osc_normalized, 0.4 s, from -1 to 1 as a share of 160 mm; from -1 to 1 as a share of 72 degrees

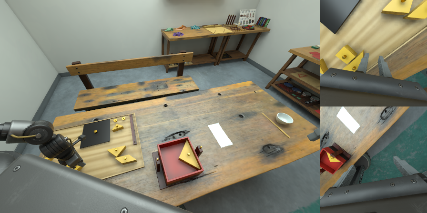R 432 -461 1210, 0 0 -100, 0 -100 0, 110. L 201 486 883, 0 0 -100, -40 -92 0, 28. Base. Head 16 48. Camera 125 22 1553, 64 18 -74, 27 -96 0

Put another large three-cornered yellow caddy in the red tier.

[0.000, 0.000, 0.000, 0.000, 0.000, 0.000, -1.00, -0.337, 0.477, -0.080, -0.002, 0.004, 0.029, 0.49, 0.000, 0.000, 0.000, 0.000, 0.000]
